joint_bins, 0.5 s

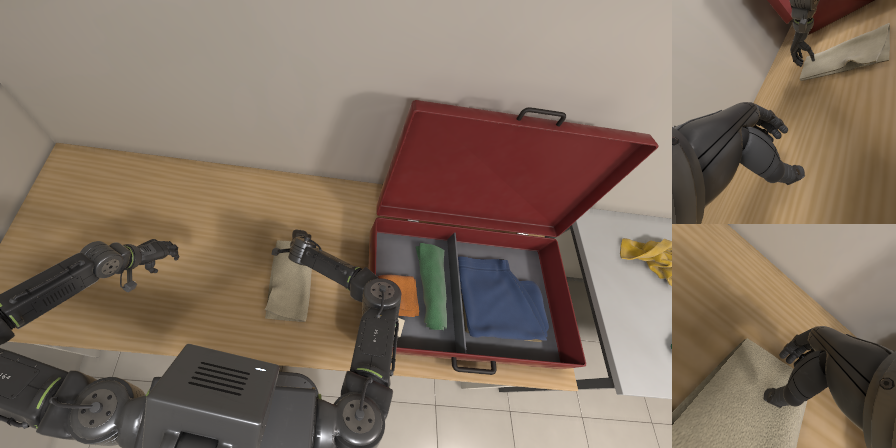R joints 65 20 -98 73 37 -49 79, 592 -45 816, -5 10 -99, 100 0 -5, 47, tips 13 10 105, 18 69 105, 4 69 105, -10 70 102, -23 71 92. L joints 83 84 -105 115 89 -34 -15, 439 314 952, 0 0 -100, -74 67 0, 50, tips 12 -9 104, 18 -71 105, 3 -71 105, -11 -71 102, -22 -70 93. Torso joints 787. Base. Camera 112 -88 1965, 45 -7 -89, 7 -99 12

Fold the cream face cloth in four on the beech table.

123 121 128 111 128 137 123 147 128 128 128 128 128 128 128 128 128 128 128 128 128 128 128 128 128 128 128 128 128 128 157 128 128 128 128 128 128 128 128 128 128 128 128 128 128 128 128 128 128 128
